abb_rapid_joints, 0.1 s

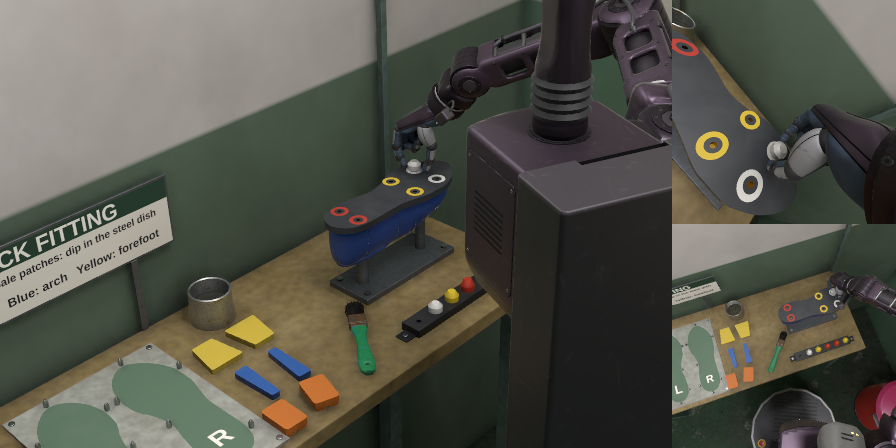R joints 104 31 -122 89 86 -31 26, 585 -67 161, 0 0 -100, 80 60 0, 18, tips 13 18 104, 13 61 106, 6 36 62, -8 34 55, -18 33 50. Torso joints 701. Base. Camera -838 569 959, 82 -28 -50, -35 -93 -5
MoveAbsJ [103.6,31.5,-122.5,88.7,86.4,-30.7,26.0], vmax, fine, tool0;
g_MoveTo 18.1;
Set_thumb [12.7,17.8,104.5];
Set_index [13.0,60.5,105.6];
Set_middle [5.7,36.3,62.5];
Set_ring [-8.3,34.2,55.2];
Set_little [-17.6,32.6,50.1];
Set_torso [701.0];
Set_base [0.0,0.0,0.0];

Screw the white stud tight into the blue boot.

MoveAbsJ [95.8,33.2,-110.6,79.9,108.8,-38.2,-17.7], vmax, fine, tool0;
g_MoveTo 17.9;
Set_thumb [12.7,17.5,104.5];
Set_index [13.0,60.9,105.6];
Set_middle [5.7,36.4,62.2];
Set_ring [-8.3,34.2,54.8];
Set_little [-18.1,32.7,49.3];
